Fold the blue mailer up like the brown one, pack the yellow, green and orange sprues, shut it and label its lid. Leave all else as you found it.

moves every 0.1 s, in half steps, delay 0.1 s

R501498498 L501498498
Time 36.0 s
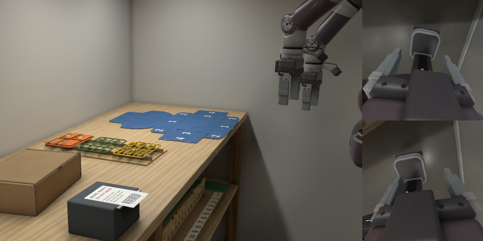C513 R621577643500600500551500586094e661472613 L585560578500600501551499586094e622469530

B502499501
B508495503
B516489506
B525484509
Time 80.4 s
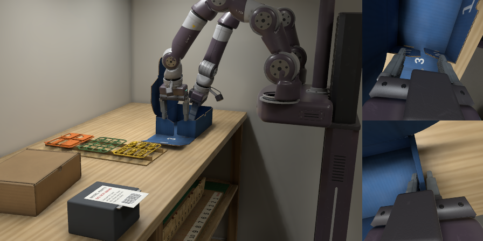C513 R512604704471593524535487593021e559489690 L496592646506598520595500470076e534483618

R496510503514502529493
R499508502511504519504
hold
R500508500508504502500
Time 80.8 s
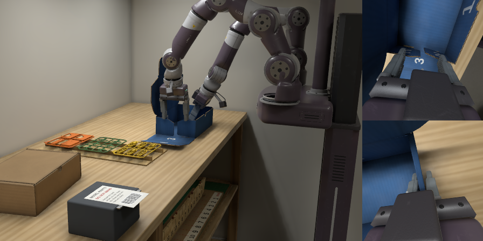C513 R511604704456586527537490592019e572496689 L496592646506598520595500470076e534483618

hold
hold
hold
hold
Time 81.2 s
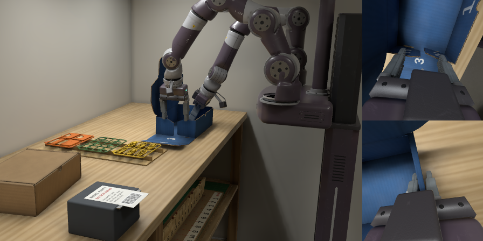C513 R511604704456586527537489592019e572496689 L496592646506598520595500470076e534483618

R500510500506504501508
R500516500
R500518500
R500518500506504501508
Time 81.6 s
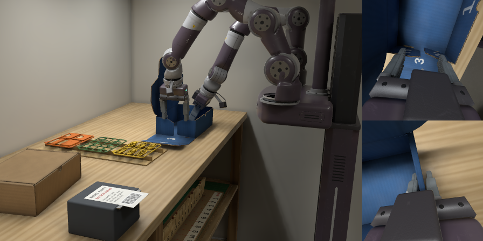C513 R511605704457586528537489592019e572496689 L496592646506598520595501470076e534483618

R500518500
R500518500
R498518499504502504508
R498518499
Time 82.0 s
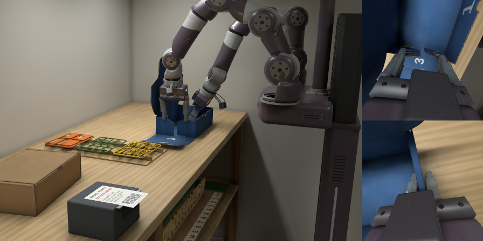C513 R512605704458586528537488592020e570497689 L496592646506598521595501470076e534483618

hold
hold
R498508499 L502486492499496497500
R498498499 L497462483498486495484
R499498502 L490460475497462492500
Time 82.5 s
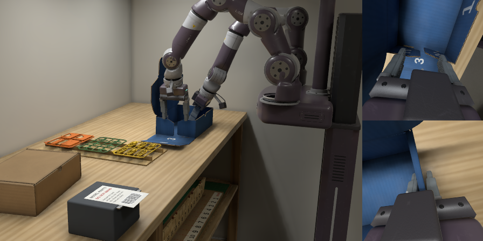C513 R512605704458586528537488592020e571497689 L496591645507598520596500471076e534483618

R499498506 L491478469495440488482
R506500523505502503500 L492496467494428486500
R512500544 L489504468494426486487
R517502555 L489506468494426486500
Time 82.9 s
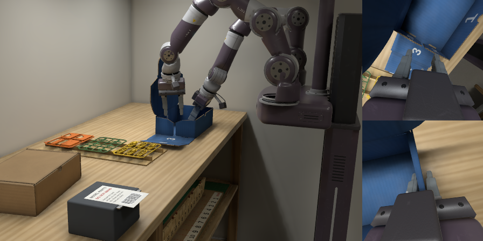C513 R512605706457585529538488592020e573497690 L493586638507598520598490515035e535480613

R518502554 L491506469494428486487
R514508538 L490508466494426486500
R506512519 L489510463494426486488
L488516461494426486500
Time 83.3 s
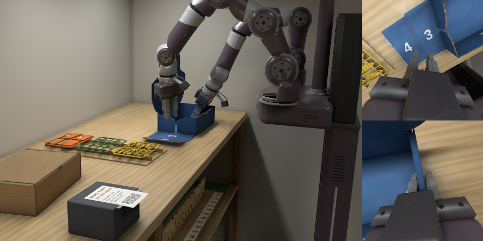C513 R514605714457585529538488592020e575497694 L491588631506598520576482563009e533481610

Re497510501 L488520461494428486492e489508490
L487526462495440488500e479516483
L489534463493456492500e476522486
L487550458490474497500e470532488
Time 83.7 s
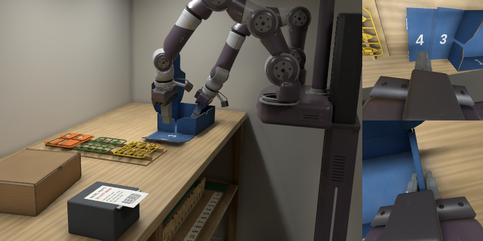C513 R514605714457585530538487592020e574497694 L488592623506598520537479590000e528484606

L486560455490490502500e469538487
L493544470e478528491
L498516490496502503500e492510498
Le500500500
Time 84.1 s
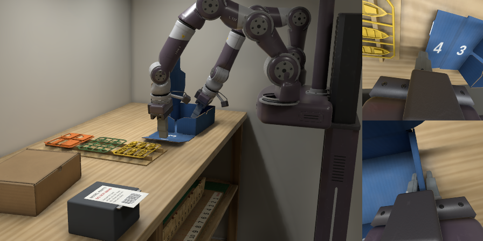C513 R514605714457585530538487592019e574497694 L486602615505599516530483594000e524490604

L501498503
hold
hold
L501498503
L500498504
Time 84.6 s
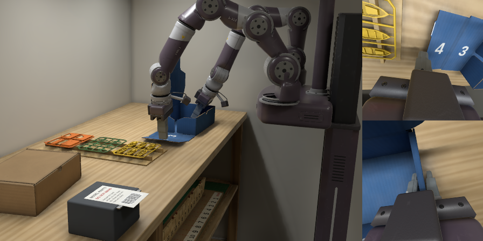C513 R514605714457586530538487592019e574497694 L486602615505599515531484594000e524490604

hold
hold
hold
L487508500504504500500
L474518498508510497500
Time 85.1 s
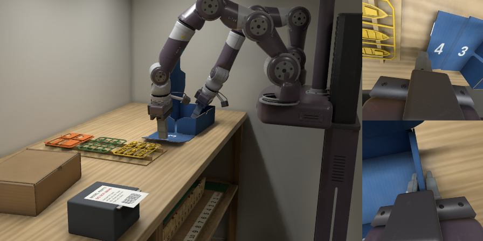C513 R514605714457586530538487592019e574497694 L486602615505599515531484594000e523491604

L473528500
L484530505503504499500
L496520513504500500500
L506508519508500497500
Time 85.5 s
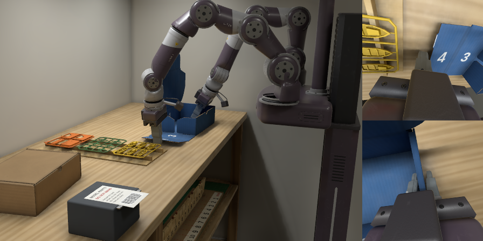C513 R514605714457586530538487592019e574497694 L481608616507598519535480591000e518497603

L509498518514500494500
L507494513522500491500
L504490511527500491500
L504486513527500491500
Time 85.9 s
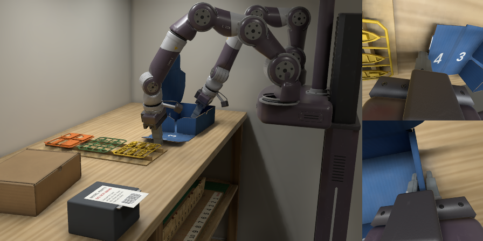C513 R514605714458586530538487592019e574497694 L482608618512594531534467588000e517499600

L508472520520500492500
R502510505 L513456529513498496515
L515448537
L515446537501500498517
